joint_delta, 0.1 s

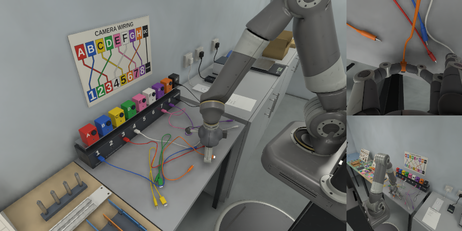R joints -27 23 8 136 -22 31 96, 354 189 875, -3 -8 -100, 55 -83 5, 9, tips 0 -19 159, 30 110 169, 0 13 160, -30 109 169. Torso joints 773. Base. Camera 1 725 1558, 59 -54 -60, -67 -75 1

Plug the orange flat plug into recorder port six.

R507477507499505527481491t500510494i500497502m500486491r500494504 B500500500
